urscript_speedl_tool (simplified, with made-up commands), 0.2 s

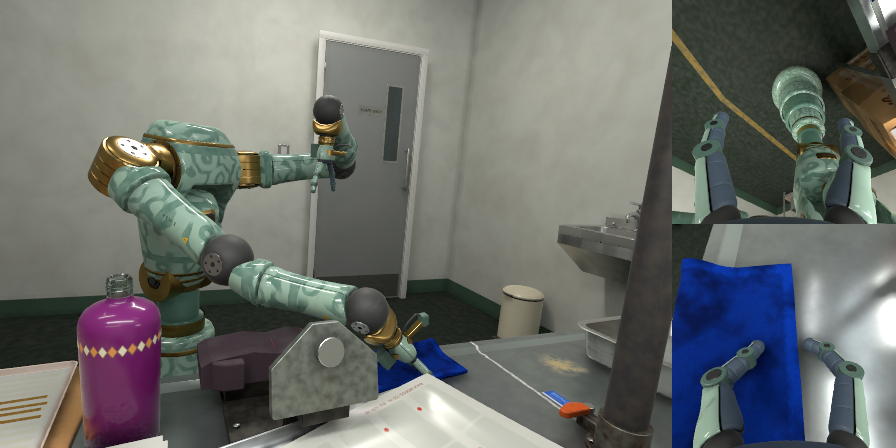R 168 341 606, 63 72 29, 42 0 -91, 31, tips 0 -21 96, 0 20 97. L -24 63 895, 0 100 0, -44 0 -90, 83, tips 0 50 96, 0 -49 97. Camera 357, 1 16 99, 100 -6 0

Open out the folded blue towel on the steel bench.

right: speedl(in_tool([0.000, 0.000, 0.000, 0.00, 0.00, 0.00]), a=5)
right: rq_move(165)
right: set_thumb([0.000, 0.009, 0.000])
right: set_index([0.000, -0.012, 0.001])
left: speedl(in_tool([0.000, 0.000, 0.000, 0.00, 0.00, 0.00]), a=5)
left: rq_move(0)
left: set_thumb([0.000, 0.000, 0.000])
left: set_index([0.000, 0.000, 0.000])
